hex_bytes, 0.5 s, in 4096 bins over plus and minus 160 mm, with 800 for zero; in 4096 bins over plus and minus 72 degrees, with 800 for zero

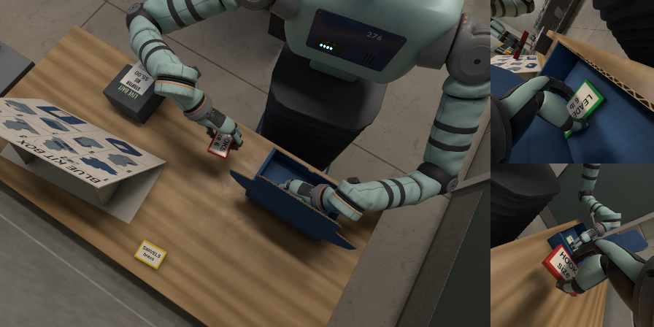R -28 735 294, -5 99 -13, 93 0 -37, 45, tips 13 13 104, 17 71 105, 4 71 105. L 163 854 175, -8 99 -12, 84 0 -54, 50, tips 12 -9 104, 17 -71 105, 3 -71 105. Base. Camera 1732, 4 95 30, 100 -4 0

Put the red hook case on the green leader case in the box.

800800800800800800A1F7E88017FF81280180880080080080380D6ED8008008005007EE92682580472E80E803776810800800800
